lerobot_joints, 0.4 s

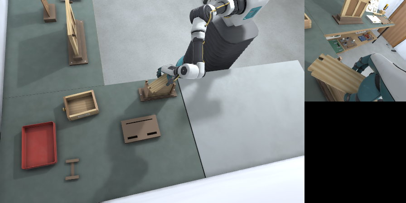R joints -28 117 68 99 -95 147, 308 -731 1002, 4 -11 -99, -95 -32 0, 54, tips 15 9 125, 24 78 125, 6 78 125, -10 42 57, -22 41 52. Torso joints 272. Base. Camera 797 -1139 2078, -32 25 -91, 38 92 11
{"j1.pos": -27.6, "j2.pos": 116.7, "j3.pos": 68.4, "j4.pos": 99.1, "j5.pos": -94.8, "j6.pos": 147.5, "grip.pos": 57, "thumb_x.pos": 15.3, "thumb_y.pos": 9.1, "thumb_z.pos": 124.7, "index_x.pos": 23.6, "index_y.pos": 78.5, "index_z.pos": 125.5, "middle_x.pos": 6.2, "middle_y.pos": 78.2, "middle_z.pos": 125.5, "ring_x.pos": -9.8, "ring_y.pos": 42.3, "ring_z.pos": 57.4, "little_x.pos": -21.8, "little_y.pos": 41.0, "little_z.pos": 52.3, "t1.pos": 271.8, "forward.pos": 0.0, "left.pos": 0.0, "turn_left.pos": 0.0}

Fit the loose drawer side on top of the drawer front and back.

{"j1.pos": -35.7, "j2.pos": 121.1, "j3.pos": 60.5, "j4.pos": 111.1, "j5.pos": -96.2, "j6.pos": 153.2, "grip.pos": 41, "thumb_x.pos": 15.3, "thumb_y.pos": 17.2, "thumb_z.pos": 124.5, "index_x.pos": 22.9, "index_y.pos": 75.4, "index_z.pos": 124.7, "middle_x.pos": 6.2, "middle_y.pos": 73.4, "middle_z.pos": 124.5, "ring_x.pos": -9.9, "ring_y.pos": 42.5, "ring_z.pos": 57.3, "little_x.pos": -21.1, "little_y.pos": 40.2, "little_z.pos": 53.1, "t1.pos": 271.8, "forward.pos": 0.1, "left.pos": 0.1, "turn_left.pos": 0.0}
